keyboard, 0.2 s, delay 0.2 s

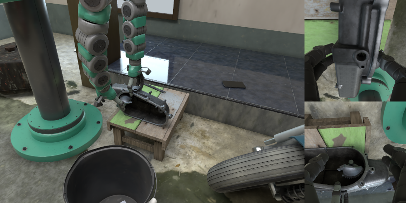R -178 569 815, 11 90 41, -93 -6 37, 100, tips 0 -59 146, 12 58 147, -12 58 147. L -72 546 930, 0 100 0, -41 0 -91, 70, tips 0 45 145, 12 -41 146, -12 -43 146. Camera 903, 2 55 83, 100 -3 0

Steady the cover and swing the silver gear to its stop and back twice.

L> r1 z3 thumb 0 6 0 index 0 -4 0 middle 0 -5 0
